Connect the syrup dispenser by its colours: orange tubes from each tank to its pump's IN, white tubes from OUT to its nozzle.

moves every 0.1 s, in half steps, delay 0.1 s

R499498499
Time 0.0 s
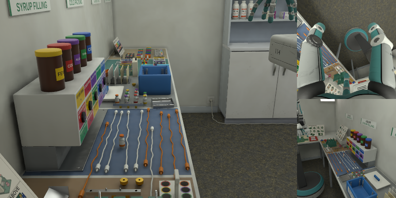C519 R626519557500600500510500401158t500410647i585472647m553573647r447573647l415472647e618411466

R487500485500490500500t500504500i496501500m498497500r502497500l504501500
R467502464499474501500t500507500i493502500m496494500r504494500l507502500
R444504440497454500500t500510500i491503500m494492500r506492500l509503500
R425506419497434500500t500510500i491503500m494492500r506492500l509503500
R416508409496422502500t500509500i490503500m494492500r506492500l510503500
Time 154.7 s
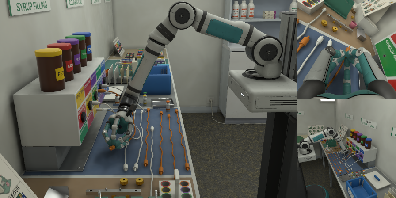C519 R468622496482537409409528529005t500488642i508497641m504507641r496510642l490494643e534513551

Rt500506497i492503495m495491494r505489493l512507492
Rt500507496i490504494m494491493r506488492l513507491
Rt500495504i506499505m506508505r494504503l493500503
R501496501504500498500t500491504i511497505m507510505r492507504l489499504
R501492496521500495500t500488503i514497504m509512504r489510504l484497504
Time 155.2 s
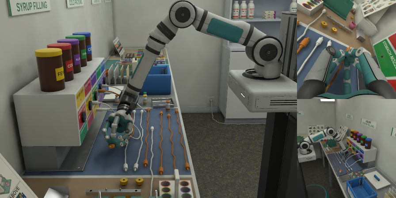C519 R467622496482537409409528529011t500486645i511496644m507509643r492513644l488495644e534513551

R500484489539498493500t500488501i514496502m508511502r492510502l486496502
R501482484556498489500t500489500i512496501m507510501r494509500l489496500
R502482486566500487500
R500484489565500489500m503504500r498503500l497499500
R498486490558500491500
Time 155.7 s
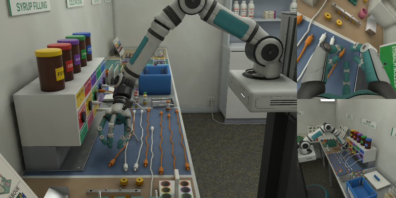C519 R468620493488575434411521540044t500470646i528491647m517524647r482525646l471490647e544497540

R498488490552500491500
R500490492551500490500
R500492492551500490500
R501492493552500491500i498501500m500499500r501499500l501500500
R501492496542502493500t500504500i495502500m498497500r503496500l505502500
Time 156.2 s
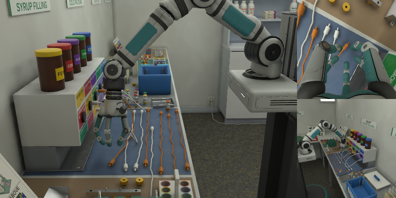C519 R467618491496597477412508547046t500469646i529490647m518525646r482525647l470490647e547496527

R500494497532502494500i495502500m497496500
R503498500520500496500t500504501i496502500r503496500l505502500
Rt500502499i496501498m498498499r502497498l504501498
Rt500511495i483506492m490487493r510486492l517505492
R503498503t500502500i499500500m499499500r501499500l501500500
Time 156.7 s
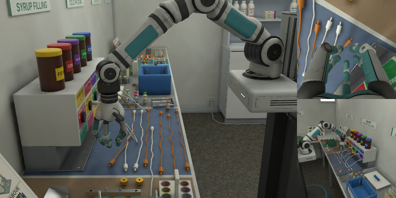C519 R467618491500600497412501548036t500474647i524492647m515521646r485521647l476492647e547498523

Rt500506498i492502497m495493497r505494497l507502497
Rt500496503i508497504m504505504r496506504l493498504
Ri506498502m503504502
hold
Rl497499501
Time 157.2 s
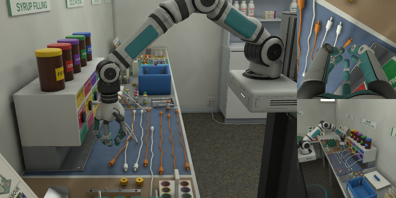C519 R467618491500600497412501548030t500476646i521493646m513519646r487518646l479493646e547498523

hold
hold
R503530494499510501500
R501564487499518501500
R500574489500514500500
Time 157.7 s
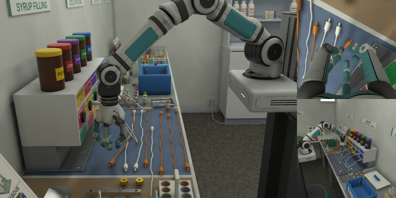C519 R467625490499600497416501554033t500476647i523492646m514520646r486520647l477492647e545502521

R500562494
R501542499499502501500
R501526501
R501512501
R504510504
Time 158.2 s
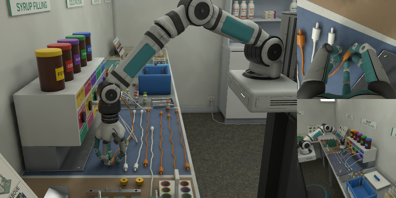C519 R466635488499600496417501556033t500476647i524492646m514520646r486520647l477492647e541509520

hold
hold
Rt500502499i499501500m499499500r500499500l501501500
R501500501m500499500
Rt500503499i497501499m498497499r502497499l503501499
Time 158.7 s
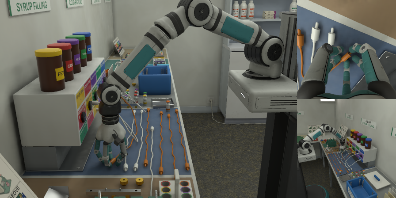C519 R466636489499600497417501556031t500477646i523493646m514519646r487519646l478492646e541509520

hold
Ri497501499l503501499
Rt500501500r501498499
Rr501498499
hold
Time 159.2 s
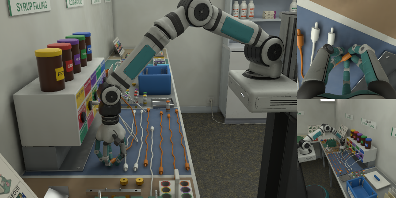C519 R466636489499600497417501556026t500479646i520493645m513517646r488517646l480493646e541509520

Rl502501499
R500498500t500501500
R501498499496500502500
R501494501485500505500
R503490506471500508500
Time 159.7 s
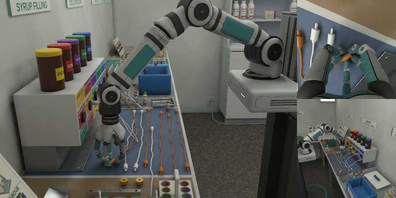C519 R466636488498600494417502556026t500480646i520493645m513517646r488517645l480492645e541509520

R505486510464500510500i499501500m499498500r501497500l502502500
R503486511462500511500
R503488511462500511500
R505490510464500510500t500498501i501500501m500501501r498501501l498501501
R505490510464500510500
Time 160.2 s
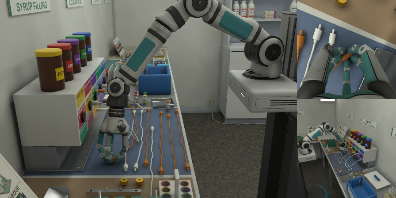C519 R467633489488591460417513554024t500480646i520494646m512516646r489517646l481492646e542502531

R505492510461500510500r497501501
R503492511461500510500
R503492511462500511500l500501500
R503492511462500511500r499499500
R503494511462500511500t500502500i498500500m499499500r501497499l502501500
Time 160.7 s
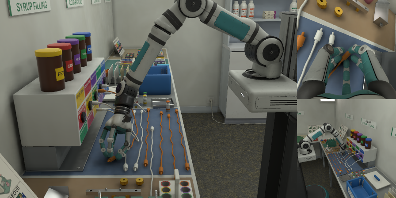C519 R467631491480570431415523548028t500479647i521494647m512517647r486518647l479493647e539504541

R503496511462500511500t500502499i498500499m499498499r502497498l503501499
R505496513462500511500t500503499i496501498m498497498r504496498l505502498
R505496513462500511500l504502498
R505496513465500511500m499498499
R503498508478500507500
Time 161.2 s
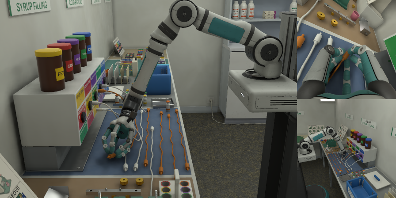C519 R468629493474541412412528539021t500482646i517494645m510514645r490517646l482493646e533515548

Rr500497499
hold
hold
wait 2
R501500501
hold
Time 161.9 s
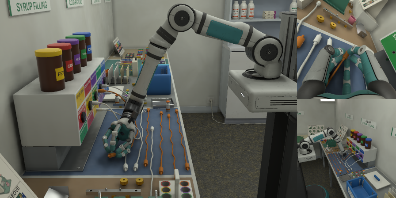C519 R468630494474537411412529538021t500482646i517494645m510514645r490516646l482493646e533516549

hold
Rt500501500i499500500m499499500r501498499
Rl501501499
hold
Rt500506497i492503496m495493496r505492495l509504495
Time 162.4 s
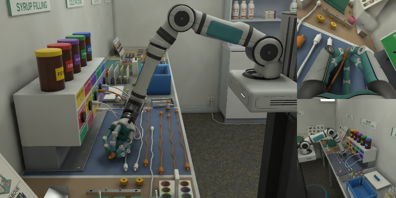C519 R468630493474537411412529538018t500482646i516495645m510513645r490514645l483494645e533517549

R504496501t500514492i481506488m488484488r512482487l520507488
Rt500521486i472509479m483476478r517475478l529510478
R501496501t500516489i479507484m486481483r513478482l523510482
R501494501t500509495i487505492m491487490r509485489l516509489
R501492501i487505491
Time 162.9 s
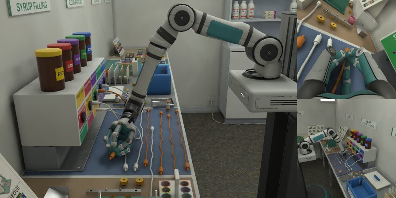C519 R468629493474537411412529538004t500490642i508497640m505507641r495509642l490493643e533516549

R501486501t500509495m491487490l517509488
R501480501t500510494i485505490m490486489r510484487l518510487
R503474503t500491505i507498506m505507505r495505504l493501504
R503468503i505499506
R501472501t500493503i503499504
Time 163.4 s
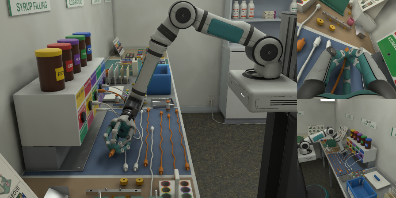C519 R468626493474537411412529538006t500489643i509497642m506508643r494510643l489493644e534513549

R501484501i498501502
R501496501i496501500l499500500
Ri495502500
Ri494502500
Ri494502502
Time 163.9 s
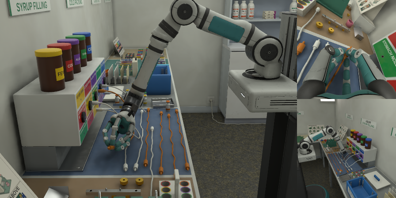C519 R468622493474537411412529538020t500482646i509497647m510514646r490515647l483494647e535510549

R501510501t500505498i489504497m496494496r504493496l508503496
R501528501t500515492i480507483m487482487r513482487l522507487
R503538503t500508494i490503487m492488491r509488490l515505490
R501536501t500491500i514496498m504505500r496504499l495499499
R503522503t500479503i532490504m512518503r486516503l479495502
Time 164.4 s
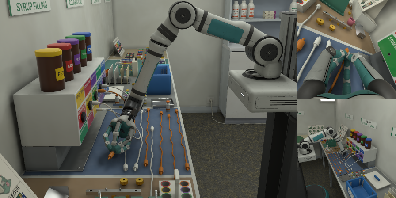C519 R468629493474537411412529538008t500487643i499500641m507509643r495511643l490494643e533516549

R503508503t500478504i534489507m513520504r484519504l476495504
R502498504r487516503l478494503
R504502504l479496503
R506506505r493507501l481497502
R506506505l482498502
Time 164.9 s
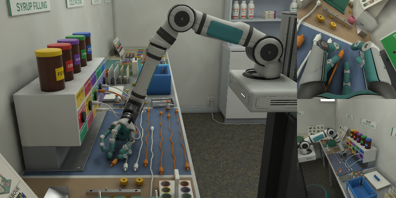C519 R467630493474537411412529538053t500464647i533489647m521529647r482526645l472489645e533517549

R504496501514498497500r493506502l482499502
R503482494534498490500r493506502l482499502
R502470489548500487500r494505502
R501464484556500484500r500499500l497501501
R499466486556498484500r503497500l509502500
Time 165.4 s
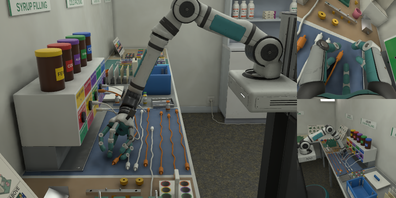C519 R468627492478562424414525545060t500464647i534489647m521529647r475533647l454487647e540502542

R495472490550498487500r504497499l511502499
R497478492545500490500l509501499
R497478492542500490500
R500480492541500488500r500499500l503500500
R500482492542500487500
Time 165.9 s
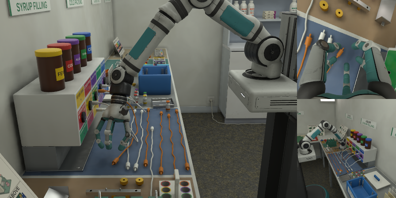C519 R467622490487588455416515552057t500464647i534489647m521529647r479530647l464489647e546495534

R501484493545500487500l501500500
R500484494543500488500t500503500i497501500m498497500r501498500l502501500
R498486496536502490500t500506500i493502500m496494500r504495500l505502500
R500492500525502493500t500509500i494502500r505493500l508503500
R501496501513500498500t500505500i494502500m496495500r503496500l505502500
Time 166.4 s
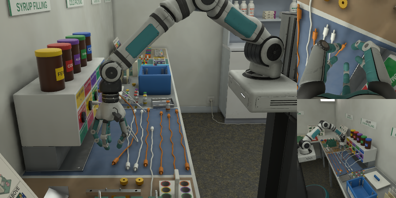C519 R466618489499600493417503556049t500468647i530490647m519526647r481527647l468490647e547499523

Rt500506500i494502500m496495500r503496500l505502500
Rt500502499i497501499m498497499r502498499l503501499
Rt500512495i484506492m490486492r510486493l517505493
Rt500502500i499501500m499499500r501498500l502500500
Rt500504499i494502498m496494498r503495498l506501498
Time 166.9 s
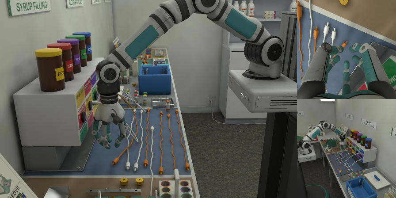C519 R466618489499600496417501556025t500479644i518494644m511516644r488517644l481494644e547499522

Rt500495502i506498503m504505503r497505503l494498503
Rt500497502r498503502l497499502
hold
Rt500499501
hold
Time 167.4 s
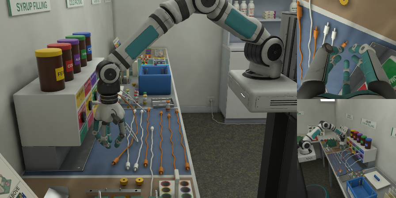C519 R466618489499600496417501556033t500475647i523493646m514519646r486520647l477492647e547499522

hold
R512530511500508500500
R520564516500516500500
R516574512500514500500
R509562505
R506544503500502500500
